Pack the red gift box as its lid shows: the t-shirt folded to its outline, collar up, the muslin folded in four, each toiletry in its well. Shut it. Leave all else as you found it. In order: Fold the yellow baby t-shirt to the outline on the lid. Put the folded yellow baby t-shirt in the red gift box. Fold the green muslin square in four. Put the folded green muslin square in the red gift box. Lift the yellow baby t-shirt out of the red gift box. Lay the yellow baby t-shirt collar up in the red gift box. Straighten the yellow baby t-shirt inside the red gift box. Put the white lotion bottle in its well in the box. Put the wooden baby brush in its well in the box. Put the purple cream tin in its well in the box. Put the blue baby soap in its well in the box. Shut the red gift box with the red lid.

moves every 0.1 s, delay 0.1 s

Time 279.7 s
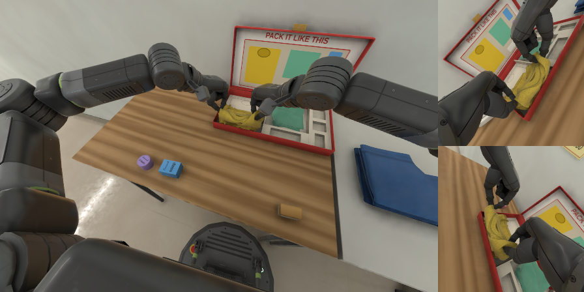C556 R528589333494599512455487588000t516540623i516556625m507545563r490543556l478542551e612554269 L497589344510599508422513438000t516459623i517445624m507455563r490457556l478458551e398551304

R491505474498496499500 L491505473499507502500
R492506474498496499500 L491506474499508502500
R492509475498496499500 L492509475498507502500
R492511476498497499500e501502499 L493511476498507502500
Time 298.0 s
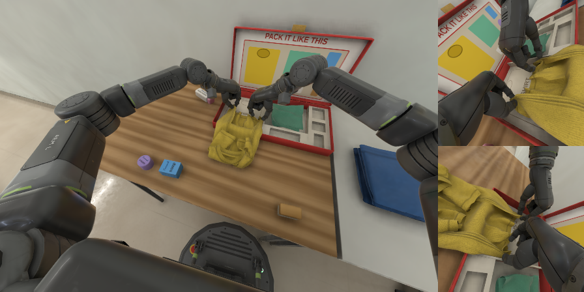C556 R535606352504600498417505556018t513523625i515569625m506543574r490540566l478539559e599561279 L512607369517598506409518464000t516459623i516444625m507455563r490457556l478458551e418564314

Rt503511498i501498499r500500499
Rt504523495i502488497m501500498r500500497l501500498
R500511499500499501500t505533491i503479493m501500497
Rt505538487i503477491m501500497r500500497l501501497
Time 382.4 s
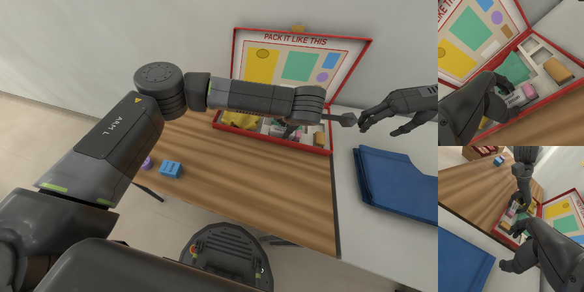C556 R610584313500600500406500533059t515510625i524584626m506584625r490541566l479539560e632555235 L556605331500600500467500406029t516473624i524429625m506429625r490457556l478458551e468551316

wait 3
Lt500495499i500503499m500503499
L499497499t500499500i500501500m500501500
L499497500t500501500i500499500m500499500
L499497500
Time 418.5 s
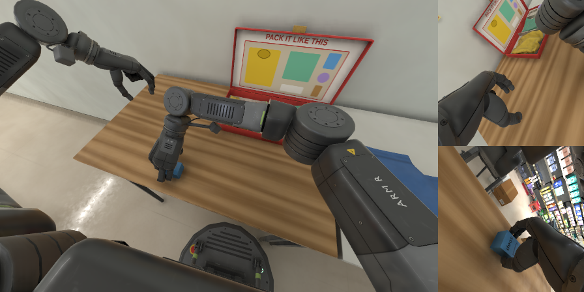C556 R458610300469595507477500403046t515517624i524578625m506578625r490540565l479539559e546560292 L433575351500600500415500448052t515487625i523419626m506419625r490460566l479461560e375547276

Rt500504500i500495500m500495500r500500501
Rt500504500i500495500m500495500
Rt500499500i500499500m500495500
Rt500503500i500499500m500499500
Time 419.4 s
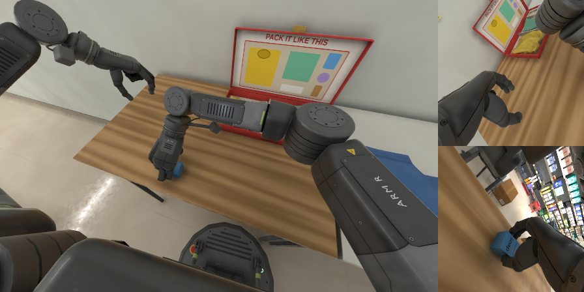C556 R458610300469595507477500403040t515520624i524575625m506575625r490540563l479539557e546560292 L433575351500600500415500448052t515487625i523419626m506419625r490460566l479461560e375547276

Rl500500498
Rm500495499r500500497l500500498
hold
R501492499r500501497l500501498e498493500
R502481500e499487501
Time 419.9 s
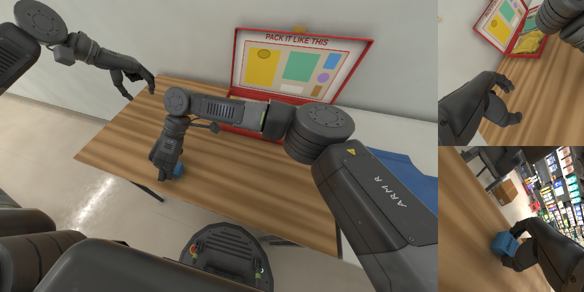C556 R458610300469595507477500403040t515520624i523574625m507575625r490540559l479540554e546560292 L433575351500600500415500448052t515487625i523419626m506419625r490460566l479461560e375547276

R506474501500501500500e505485501
R513476502500503500500r499501498l500501498e511488502
R521479506500505500500e520489502
R528483509500507500500e528491501
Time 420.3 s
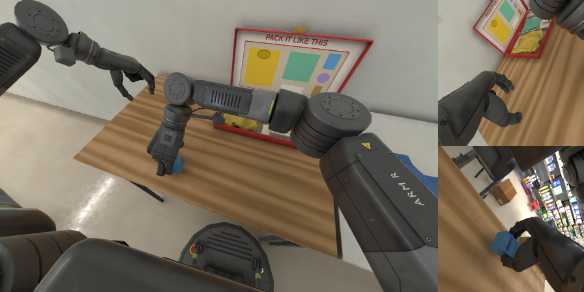C556 R462601301470595508474500403040t515520624i524574625m507575625r490541557l478541552e549555293 L433576351500600500415500448052t515487625i523419626m506419625r490460566l479461560e375547277

R532486510500508500500r500502499e531493500
R534486510500509500500e534493498
R535485511500510500500e534493497
R536485511500510500500e535493495
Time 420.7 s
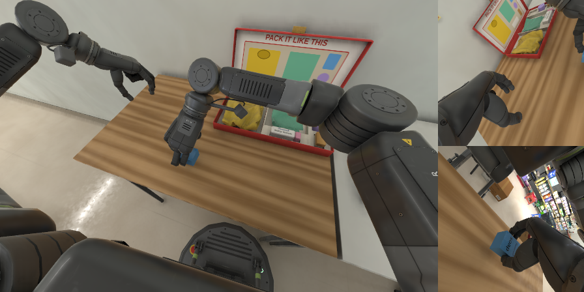C556 R475595306471595512463500407040t515520624i524574625m507575625r490543556l478541551e562552293 L433576351500600500415500448052t515487625i523419626m506419625r490460566l479461560e374547276

R538485512500510500500e534493494
R539484512499510500500e533492492
R540485513499511500500
R541488513500512500500
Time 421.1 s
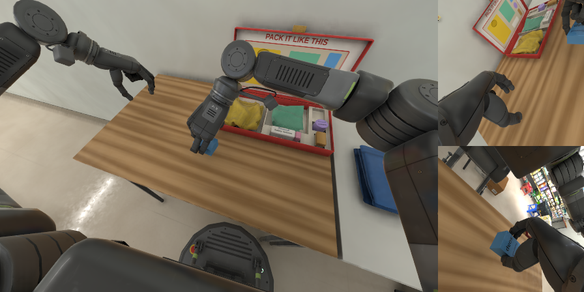C556 R490589311473595516449500414040t515520624i524574625m507575625r490543556l478541551e577548290 L433575351500600500415500448052t515487625i523419626m506419625r490460566l479461560e374547276

R542493514500514499500
R544496514500515499500e534496484
R544497514500516500500e534496482
R544497514500516500500e532498481
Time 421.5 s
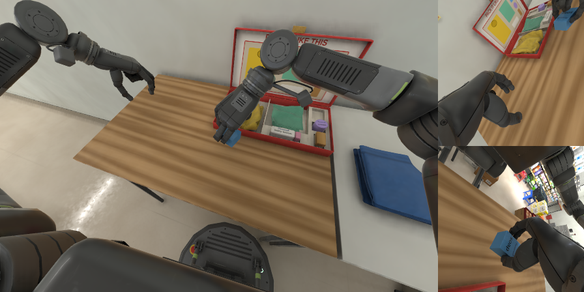C556 R507587317477595521433500426040t515520624i524574625m507575625r490543556l478541551e592547284 L433576351500600500415500448052t515487625i523419626m506419625r490460566l479461560e374547276

R545498515500516500500e530500481
R545498515500516500500e527500481
R546499515500516500500e525500481
R545498515500516500500e523499480
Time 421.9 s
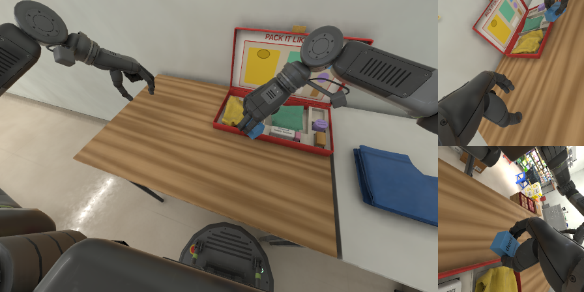C556 R526586324482595525418500443040t515520624i524574625m507575625r490543556l478541551e605547276 L433576351500600500415500448052t515487625i523419626m506419625r490460566l479461560e374547276

R545498515500516499500e520499482
R545497515501516499500e518499482
R545498515500516500500e517500482
R544498515500515500500e514499484
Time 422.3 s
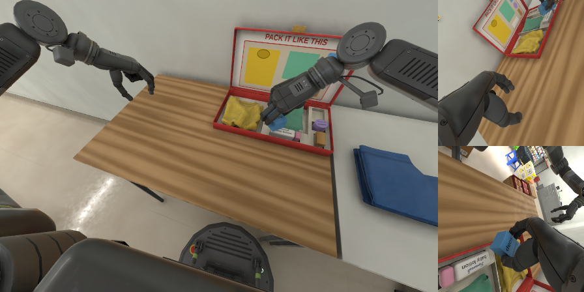C556 R544586331489595529407500463040t515520624i524574625m507575625r490543556l478541551e614547268 L432575351500600500415500448052t515487625i523419626m506419625r490460566l479461560e374547276

R544499515500515500500e512500486
R542498515501515500500e511500486
R541500516501516500500e509500489
R539504517500516499500e506501492
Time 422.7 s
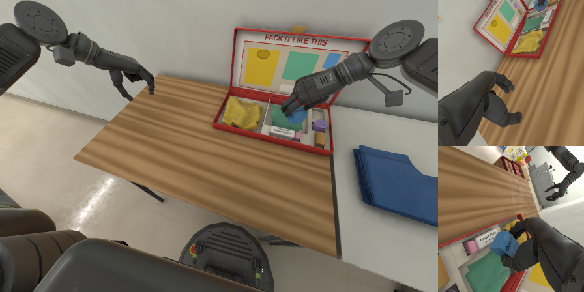C556 R562586338495595531401500484040t515520624i524574625m507575625r490543556l478541551e619547261 L432576351500600500415500448052t515487625i523419626m506419625r490460566l479461560e374547276

R537505517500516499500e504502495
R535505517501515500500e503502496
R534505516501514500500e502502497
R534505516500514500500e501502498
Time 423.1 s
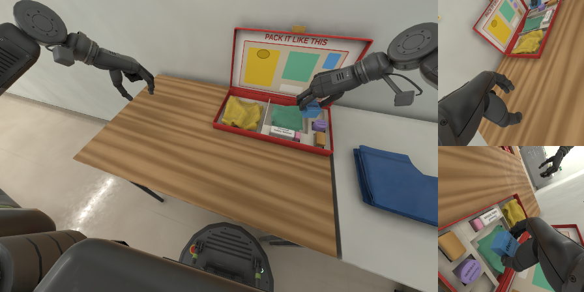C556 R577588345502595531400500506040t515520624i524574625m507575625r490543556l478541551e621547258 L432575351500600500415500448052t515487625i523419626m506419625r490460566l479461560e374547276

R532506515500514500500e500502500
R530506515500513500500e499502501
R528508515501511499500
R524513514501509499500
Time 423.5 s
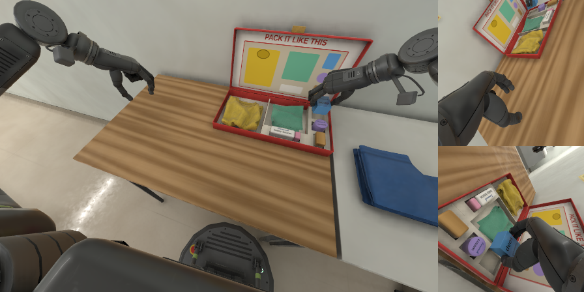C556 R590591352508595530403500526040t515520624i524574625m507575625r490543556l478541551e621548258 L432575351500600500415500448052t515487625i523419626m506419625r490460566l479461560e374547276

R518518512501506500500
R511522508500504500500
R505519504
R502509501
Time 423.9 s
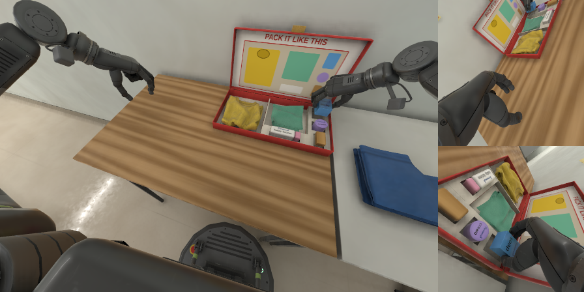C556 R597600356511595529406500533040t515520624i524574625m507575625r490543556l478541551e619552260 L432575351500600500415500448052t515487625i523419626m506419625r490460566l479461560e374547276

hold
hold
hold
R501499499
R501500498
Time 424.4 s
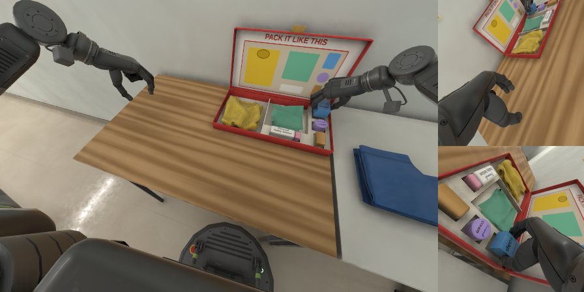C556 R597601357511595529406501533040t515520624i524574625m507575625r490543556l478541551e619553261 L432575351500600500415500448052t515487625i523419626m506419625r490460566l479461560e374547276

R500501497500501500500
R500502497
R500503498
R500503499
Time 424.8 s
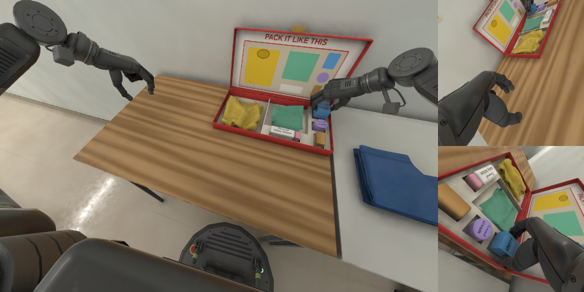C556 R597602356511595529406501534040t515520624i524574625m507575625r490543556l478541551e620553260 L432575351500600500415500448052t515487625i523419626m506419625r490460566l479461560e374547276

R500502499
R500502499
R501502499
R501502499
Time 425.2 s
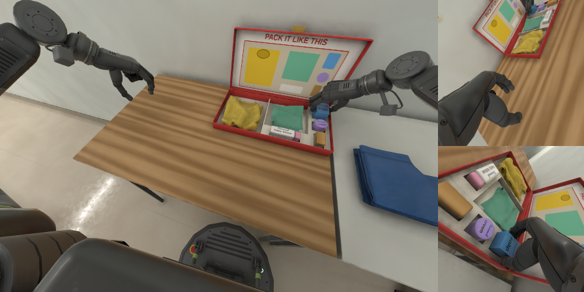C556 R597604356511595529406501534040t515520624i524574625m507575625r490543556l478541551e620554260 L432575351500600500415500448052t515487625i523419626m506419625r490460566l479461560e374547276

R500503499t500510498i500495499m499495499
R500503499
R500503499
R500503499
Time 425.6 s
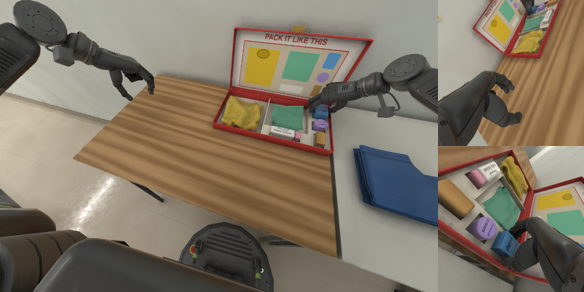C556 R597605356511595529406501534040t515520624i524574625m506575625r490543556l478541551e619555260 L432575351500600500415500448052t515487625i523419626m506419625r490460566l479461560e374547276

R500503499
R500499499
hold
hold
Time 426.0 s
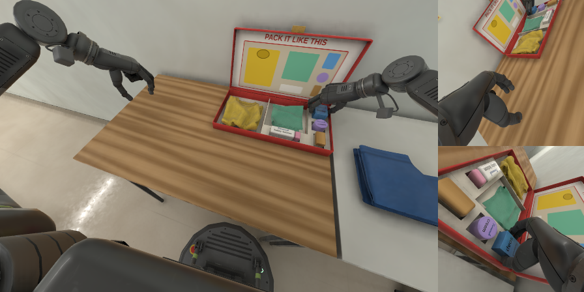C556 R597606357511595529406500534040t515519624i524574625m506574625r490543556l478541551e619555261 L432575351500600500415500448052t515487625i523419626m506419625r490460566l479461560e374547276

hold
R501499498
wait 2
Rt500508499i500496500m500496499
Rt500503500i500499500m500499500
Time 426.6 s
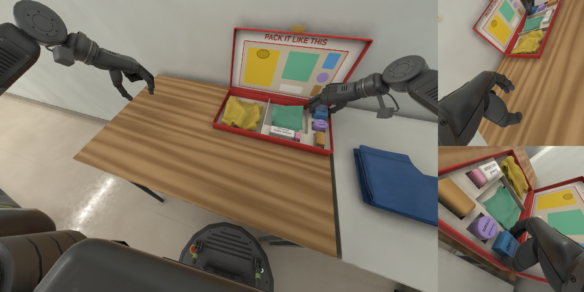C556 R597606356511595529406501534040t515520624i524574625m506574625r490543556l478541551e620555260 L432575351500600500415500448052t515487625i523419626m506419625r490460566l479461560e374547276

R500498499t500499500i500501500m500501500
Rt500499500i500502500m500501500
R500497499i500500499
R500496499i500500499
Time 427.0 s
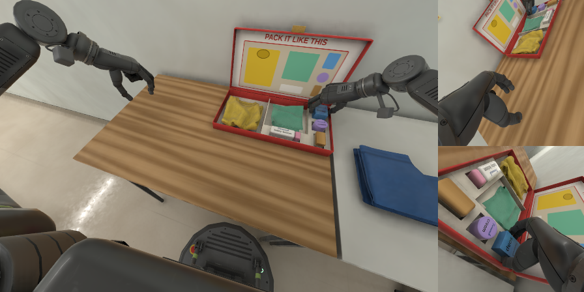C556 R597606356511595529406501534043t515518624i524576625m506576625r490543556l478541551e619555260 L432575351500600500415500448052t515487625i523419626m506419625r490460566l479461560e374547276

R499495499t500497500i500502500m500502500
R500494499t500492500i500508501m500507500r500499502l500499502
R500491499t500496500i500503501m500503500l501498503
R501488498t500494500i500505500m500506500r500498506l501498505
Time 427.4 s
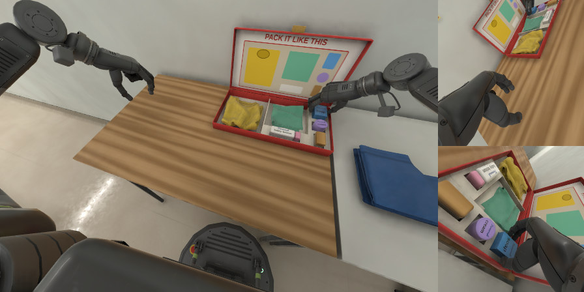C556 R597604356511595529406501534048t515515624i524579625m506578625r490543556l478541551e619555260 L432575351500600500415500448052t515487625i523419626m506419625r490460566l479461560e374547276

R501484496t500498500i500501500m500502500r500499504l500500504
R500479493t500497500i500503500m500504500l500500503
R499475490t500499500i500501500m500501500r500500502
R501471483t501500500r500500502l500500502
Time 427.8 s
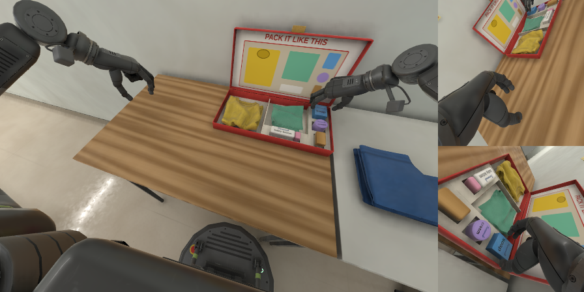C556 R597598355511595529406501534057t515511624i524583625m506583625r490541561l478540556e620552259 L432575351500600500415500448052t515487625i523419626m506419625r490460566l479461560e374547276

R506468476t500503500i500497500m500497500r500499504l501499503e513485479
R511466469t500504500i500498500m500498500e515485474
R514467467500500501500t500509500i499496500m500496500r500499500l501500499e515488471
R510478478t500501500i500499500m500499500r500500501l500500501
